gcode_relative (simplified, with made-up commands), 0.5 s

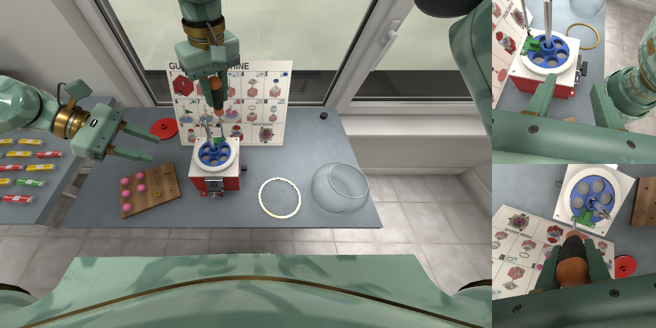R 497 69 294, 1 1 -100, -55 84 0, 29. L 389 226 236, -2 -80 -60, -100 2 0, 46. Base. Head 0 60. Camera 157 0 557, 50 0 -86, -1 -100 0

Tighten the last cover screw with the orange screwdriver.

T1 G91 G1 X0.1 Y0.7 Z-0.1 A-0.3 B0.5 C-48.0 S19.0
